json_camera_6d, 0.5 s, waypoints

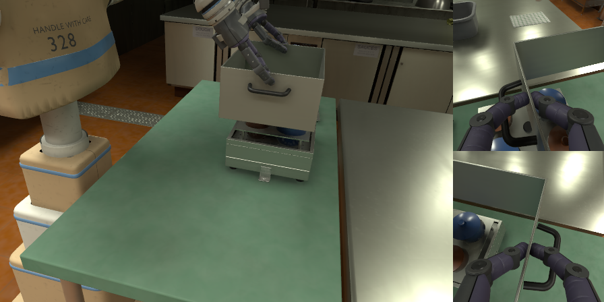R 85 -148 711, 61 69 38, -3 50 -86, 0, tips 0 -6 145, 0 7 146. L 152 -275 938, 70 71 -3, -46 42 -78, 0, tips 0 8 145, 0 -5 145. Base. Camera 1343, 6 -87 -50
{"right": {"position": [0.085, -0.148, 0.711], "rotation": [0.790, -0.518, -0.328, -0.029, 0.503, -0.864], "gripper": 0.000, "thumb": [0.000, -0.006, 0.145], "index": [0.000, 0.007, 0.146]}, "left": {"position": [0.152, -0.275, 0.938], "rotation": [0.539, -0.565, -0.625, -0.462, 0.421, -0.780], "gripper": 0.000, "thumb": [0.000, 0.008, 0.145], "index": [0.000, -0.005, 0.145]}, "base": [0.000, 0.000, 0.000]}

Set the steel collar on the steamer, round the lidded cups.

{"right": {"position": [0.087, -0.153, 0.717], "rotation": [0.791, -0.520, -0.323, -0.027, 0.498, -0.867], "gripper": 0.000, "thumb": [0.000, 0.019, 0.129], "index": [0.000, -0.028, 0.121]}, "left": {"position": [0.154, -0.278, 0.948], "rotation": [0.540, -0.569, -0.621, -0.463, 0.415, -0.783], "gripper": 0.000, "thumb": [0.000, -0.017, 0.130], "index": [0.000, 0.028, 0.122]}, "base": [0.004, 0.112, -0.002]}
